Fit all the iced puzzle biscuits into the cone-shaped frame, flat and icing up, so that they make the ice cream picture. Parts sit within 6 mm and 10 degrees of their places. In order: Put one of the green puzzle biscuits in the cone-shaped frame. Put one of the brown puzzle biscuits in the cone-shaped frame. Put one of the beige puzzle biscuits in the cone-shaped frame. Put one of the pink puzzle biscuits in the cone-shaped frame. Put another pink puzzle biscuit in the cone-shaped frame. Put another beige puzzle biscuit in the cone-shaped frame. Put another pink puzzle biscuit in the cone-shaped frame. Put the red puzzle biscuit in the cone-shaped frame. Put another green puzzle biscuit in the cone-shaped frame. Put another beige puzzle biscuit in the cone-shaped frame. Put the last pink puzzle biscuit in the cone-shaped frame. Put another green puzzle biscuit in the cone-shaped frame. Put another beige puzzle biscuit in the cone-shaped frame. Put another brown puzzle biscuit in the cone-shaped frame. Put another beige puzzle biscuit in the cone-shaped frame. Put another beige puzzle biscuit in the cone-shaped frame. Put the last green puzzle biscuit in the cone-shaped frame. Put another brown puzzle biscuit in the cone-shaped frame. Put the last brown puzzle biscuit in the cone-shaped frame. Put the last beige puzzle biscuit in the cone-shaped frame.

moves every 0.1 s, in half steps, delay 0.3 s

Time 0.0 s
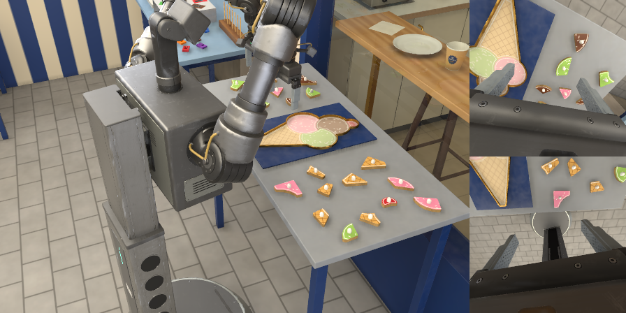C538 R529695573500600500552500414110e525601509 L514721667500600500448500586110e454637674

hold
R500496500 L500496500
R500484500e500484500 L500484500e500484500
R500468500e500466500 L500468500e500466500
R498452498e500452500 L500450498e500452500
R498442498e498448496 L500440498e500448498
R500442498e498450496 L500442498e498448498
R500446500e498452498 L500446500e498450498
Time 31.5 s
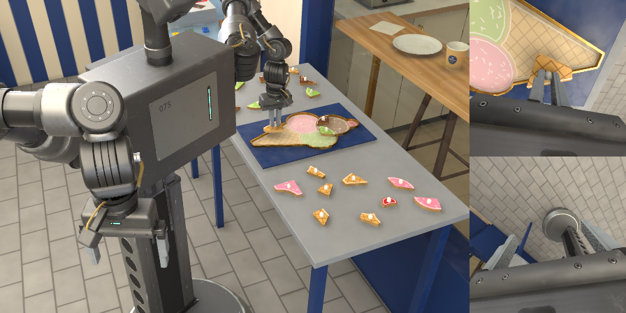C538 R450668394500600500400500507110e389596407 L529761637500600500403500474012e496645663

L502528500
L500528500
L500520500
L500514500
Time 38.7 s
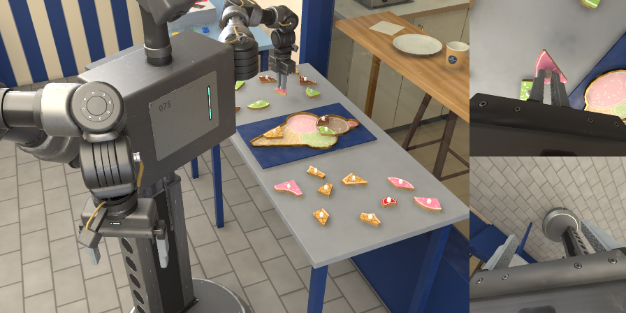C538 R450668394500600500400500507110e389596407 L540757693500600501566500425012e492662664

L521506388496450500500
L519508404496454500500
L517512424498464500500e522504502
L513514444498472500500e524498502
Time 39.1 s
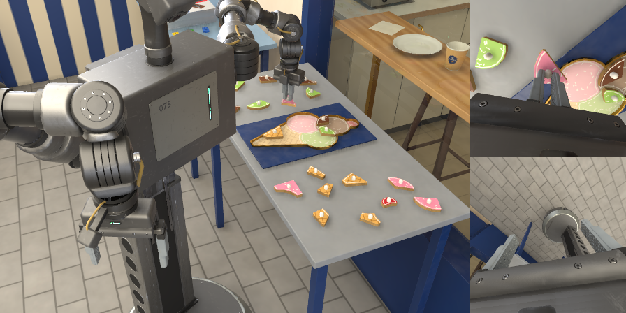C538 R450668394500600500400500507110e389596406 L545757671500600501588500452012e493658664

L508512462498482500500e518498500
L504508478500488500500
L502504490
L500502496
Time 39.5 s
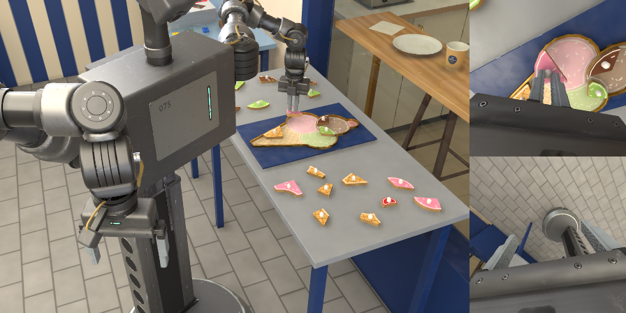C538 R450668394500600500400500507110e389596406 L548759657500600500596500474012e496659664

L500502498498500500500
hold
L500500500
hold
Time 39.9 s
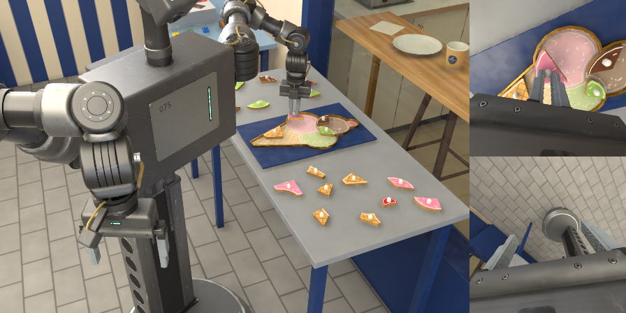C538 R450668394500600500400500507110e389596407 L548760655500600500597500477012e497659664

L500502502
L500508504
L502516506
L502522504
L502526502
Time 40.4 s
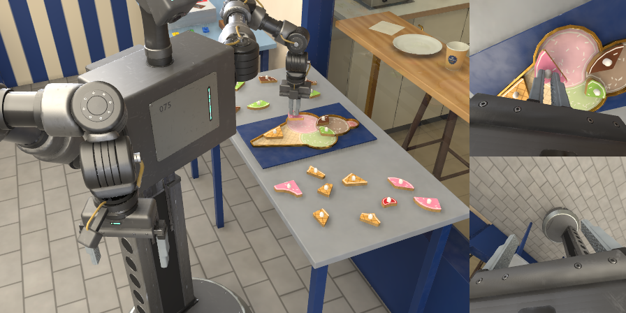C538 R450668394500600500400500507110e389596407 L548760655500600499597500477012e497660664

L500528500
L500522500
L500514500
L500506500
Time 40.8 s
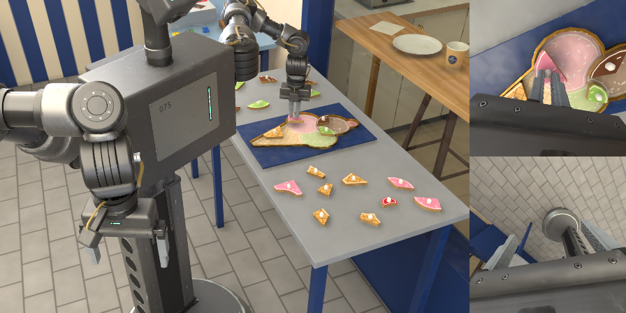C538 R450668394500600500400500507110e389596407 L549765655500600499597500477012e498663664

hold
hold
hold
L498500500502500500507
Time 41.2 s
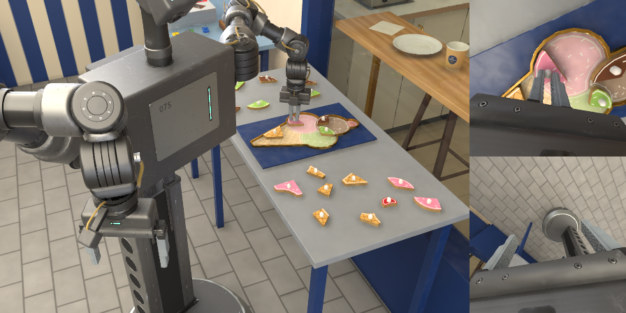C538 R450668394500600500400500507110e389596407 L549767655500600499597500477012e499664664

hold
hold
hold
L500494500
L500486500
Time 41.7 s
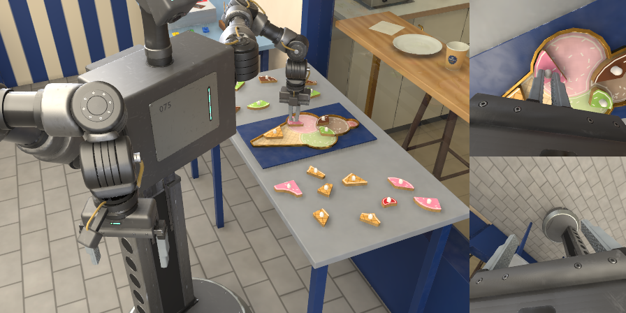C538 R450668394500600500400500507110e389596407 L548768655500600500597500477019e498664664

L502474498
L508466492
L518462480500496500500
L530468464500494500500e530492502
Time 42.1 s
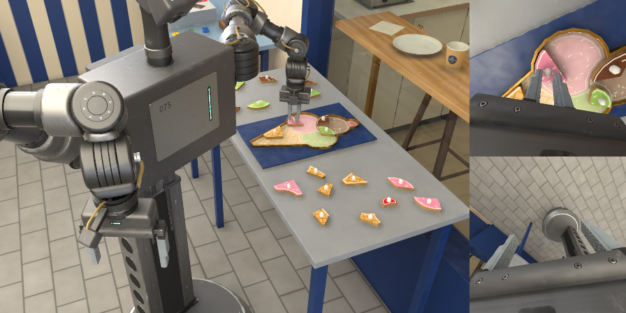C538 R450668394500600500400500507110e389596407 L548765655500600500597500477019e498662664

L545474445500490500500e550502499
L563484429498486500500e572510495
L577490413498484500500e598514489
L583496403500482500500e614518481
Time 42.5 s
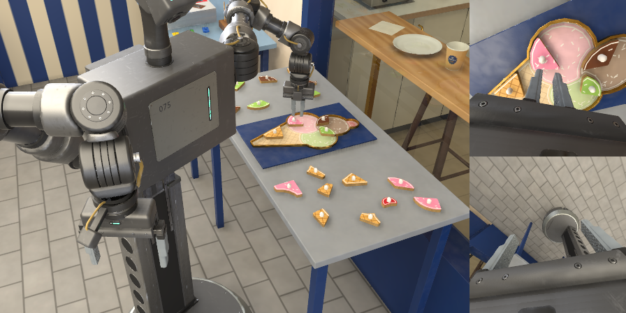C538 R450668394500600500400500507110e389596407 L554759649500600500598500481019e503660664

L587498397500482500500e630504470
L589500395500482500500e635492460
L589500395500482500500e633496450
L589500393500480500500e629506440
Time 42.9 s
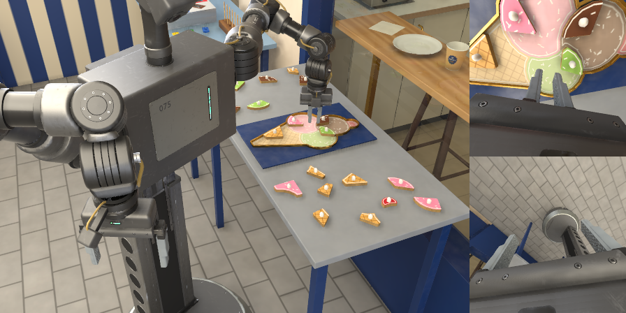C538 R450668394500600500400500507110e389596406 L569757631500600500600500492019e523662661

L591500393500480500500e621508432
L591500395500482500500e617506424
L589498397500482500500
L589498395500482500500
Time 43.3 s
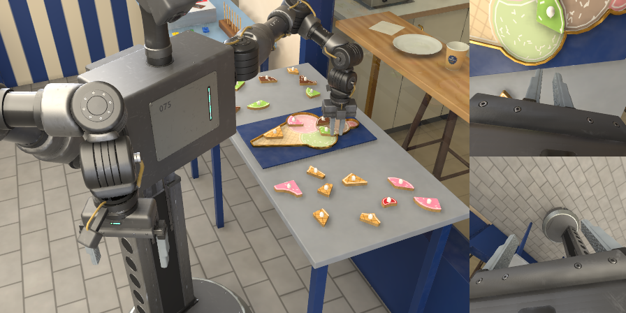C538 R450668394500600500400500507110e389596406 L586758611500600500600500505019e549662650

L589498395500482500500
L589500395498482500500
L587500397500480498500
Re498500500 L583500401500482498500e571494391
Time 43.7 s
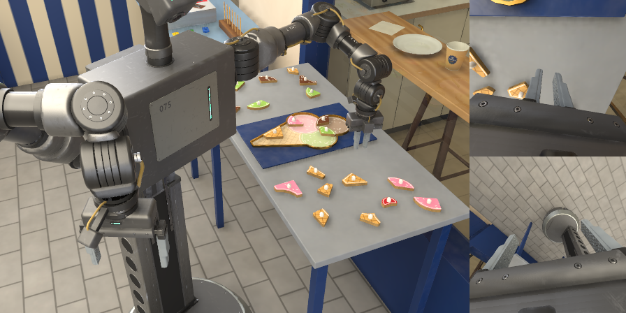C538 R450668394500600500400500507110e389596407 L604757591499600500599501517019e569662632

L577500407500482498500
L569500421500484498500
L553502437500486500500
L541504453500490500500
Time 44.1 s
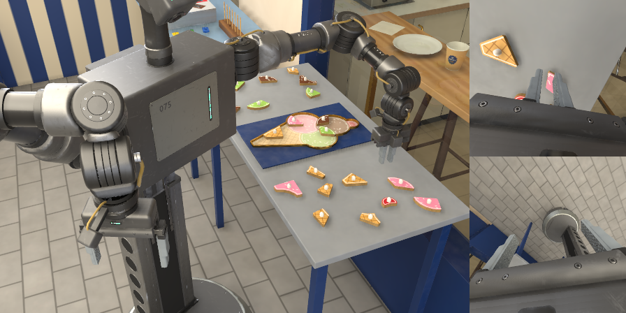C538 R450668394500600500400500507110e389596407 L620758571500600500596500529019e583661611

L528504470
L516502482500496498500
L508500492
hold
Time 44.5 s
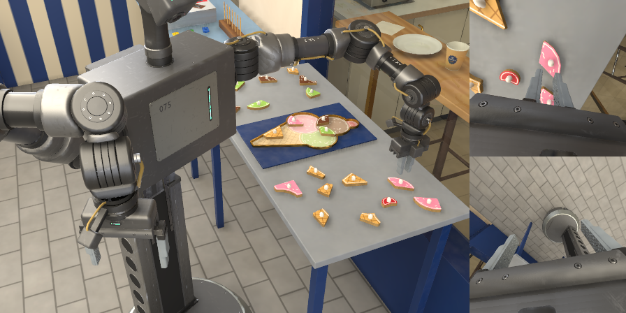C538 R450668394500600500400500507110e389596407 L629758561499600500593501536019e589663598

L500500500
hold
hold
L498510506
L496520510
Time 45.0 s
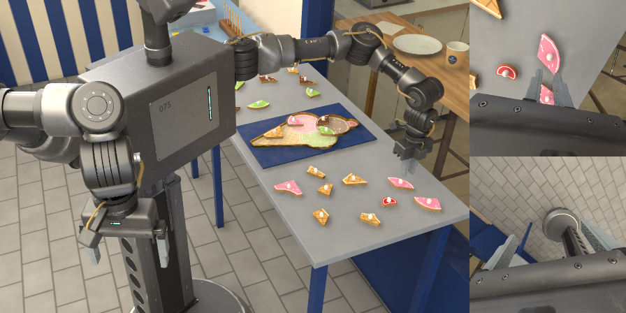C538 R450668394500600500400500507110e389596407 L630758560500600500593500537019e589663597

L492532518
L492538520
L492542518
L496540512
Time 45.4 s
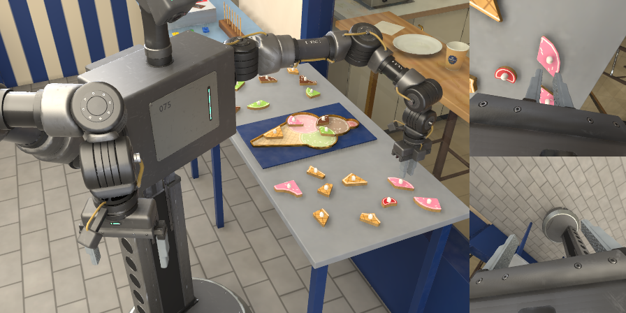C538 R450668394500600500400500507110e389596407 L629762561500600500593500537019e589664598

L498530506
L500518500
L500508500
hold
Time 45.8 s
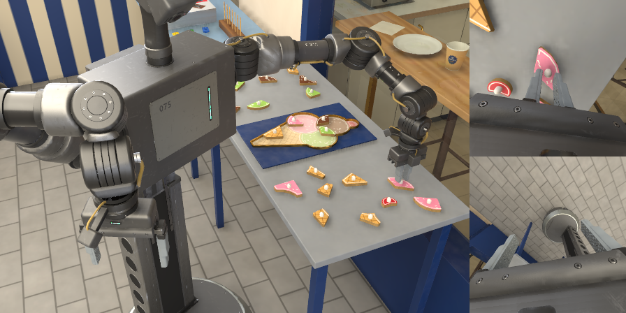C538 R450668394500600500400500507110e389596407 L628769564500600500593500537019e588668598

hold
hold
L500500500500500500492
hold
hold
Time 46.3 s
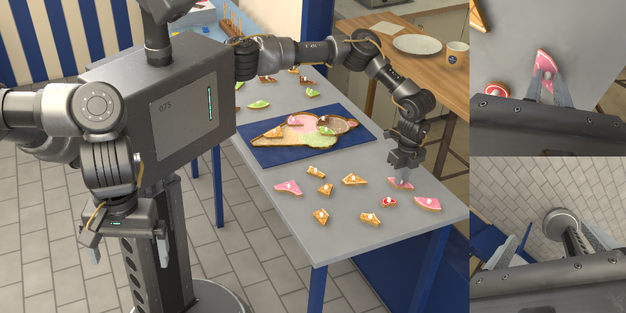C538 R450668394500600500400500507110e389596407 L628771564500600500593500537019e588669598

hold
L498492500
L498478500
L498464502500502500500e498478512
L494454506500508500500e494472520
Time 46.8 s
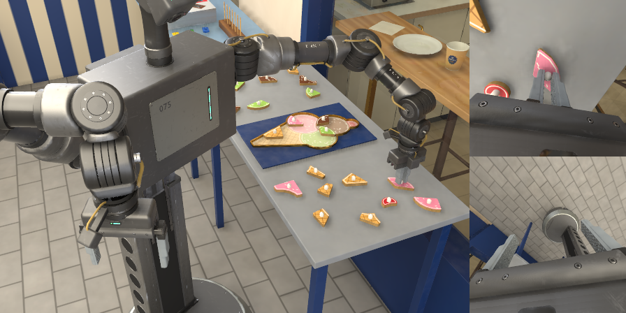C538 R450668394500600500400500507110e389596407 L628771564500600500593500537012e588668598

L484454516500518500500e490470532
L474458528500530500500
L461468545500544502500
L449478557500558502500
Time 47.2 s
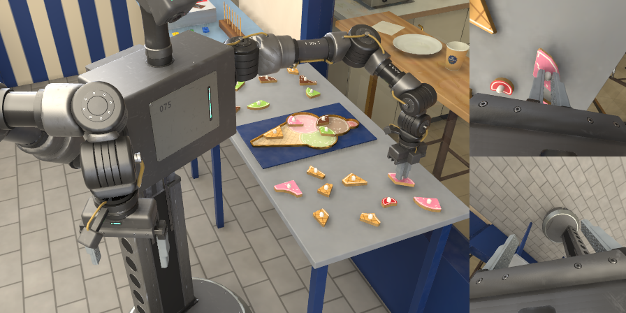C538 R450668394500600500400500507110e389596407 L627764565500600500594500534012e587664602

L439488569500568500500
L433496575500576500500
L427500579500578500500
L425500579500580500500
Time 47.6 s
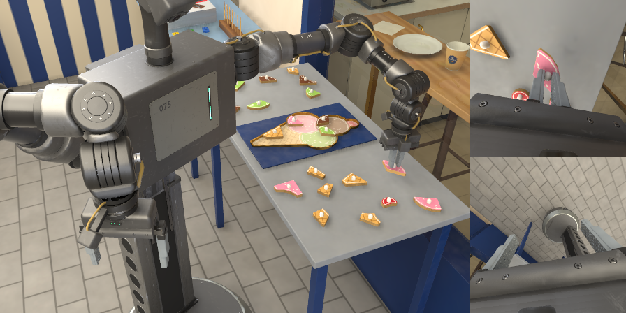C538 R450668394500600500400500507110e389596406 L620758574500600500600500503012e581661615

L427500579500580500500
L427500581500580502500
L427500581500580502500e419510575
L425500581500580502500e411512575
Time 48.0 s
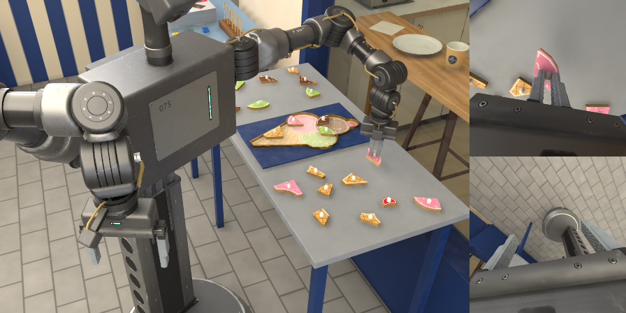C538 R450668394500600500400500507110e389596406 L606758589500600500588500453012e569662633

L427500579500580500500
L427500579500580500500
L427500581500580500500
L427500579500578500500e403492551
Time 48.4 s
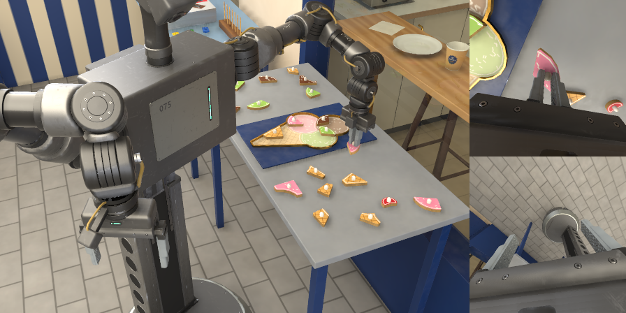C538 R450668394500600500400500507110e389596406 L592758604500600500552500414012e553664647

L427500581500580500500e399496545
L427500579500580500500
L427500579500580500500
L429502577500580500500e410480525
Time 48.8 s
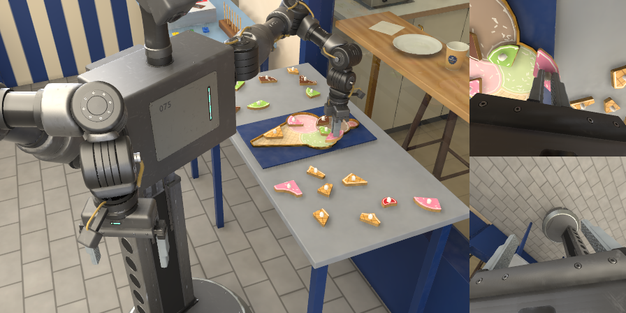C538 R450668394500600500400500507110e389596407 L577758620500600500501500400012e534663657

L439504567500576500500e420484519
L447508559500570500500e432490513
L457510547500556500500
L468512534500542500500
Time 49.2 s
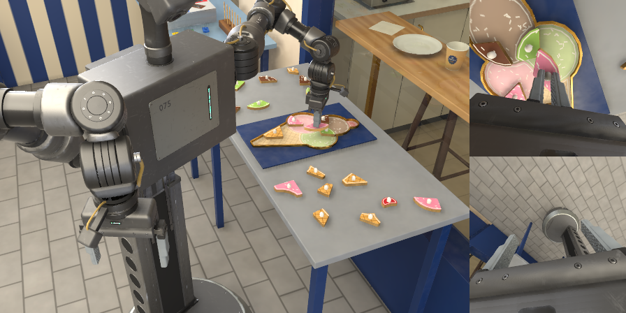C538 R450668394500600500400500507110e389596406 L564758635500600500450500413012e516659662

L480512524500528500500
L488508514500516500500
L494504506
L498502502
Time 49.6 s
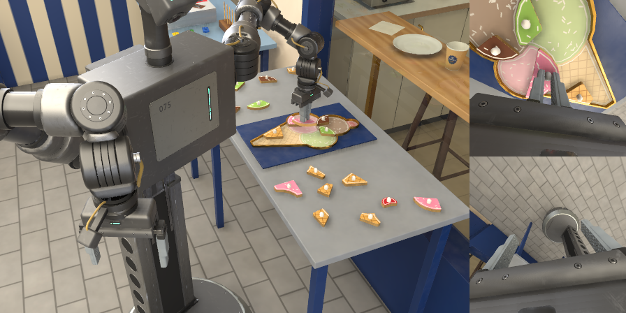C538 R450668394500600500400500507110e389596407 L556760643500600500423500436012e508658663

hold
L500500500
hold
hold
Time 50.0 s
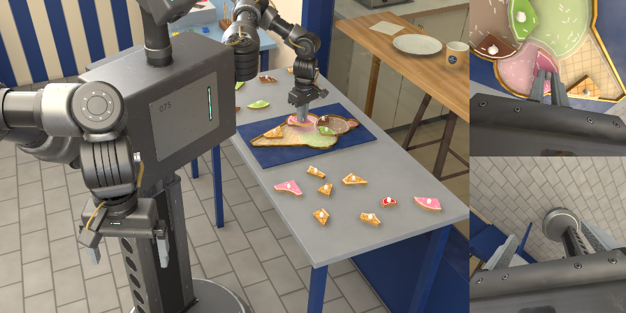C538 R450668394500600500400500507110e389596407 L555761645500600500420500439012e507658663

L500504500
L498508500
L498516500
L498524500
L500528500
L502528500
